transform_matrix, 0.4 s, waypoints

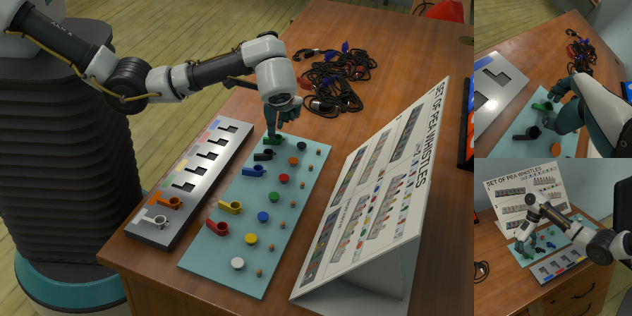R 606 -134 58, -1 0 -100, 22 98 0, 33, tips 15 23 124, 24 71 125, 6 71 125, -10 40 66, -21 39 59. Camera 570 -971 701, -5 75 -66, 100 7 0
matrix: -0.975 0.221 -0.006 0.606 0.221 0.975 0.001 -0.134 0.006 0.000 -1.000 0.058; gripper: 0.033; thumb: 0.015 0.023 0.124; index: 0.024 0.071 0.125; middle: 0.006 0.071 0.125; ring: -0.010 0.040 0.066; little: -0.021 0.039 0.059

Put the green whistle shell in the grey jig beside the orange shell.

matrix: -0.975 0.223 0.002 0.616 0.223 0.975 0.002 -0.124 -0.001 0.002 -1.000 0.048; gripper: 0.034; index: 0.024 0.072 0.125
